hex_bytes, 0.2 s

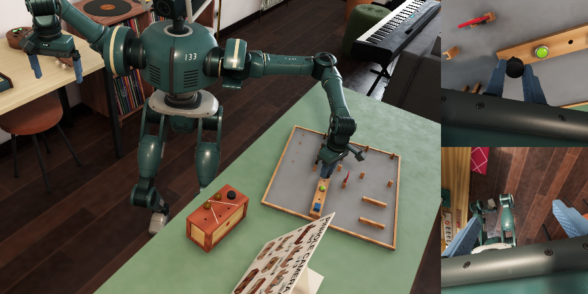R -425 581 947, 0 100 0, -99 0 11, 110. L 439 908 941, 0 100 0, -79 0 -61, 25. Base. Camera 976, 5 65 76, 100 -7 0

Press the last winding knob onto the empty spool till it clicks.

8008008008008008000007E58E762E7FD8047E2FFF800800800
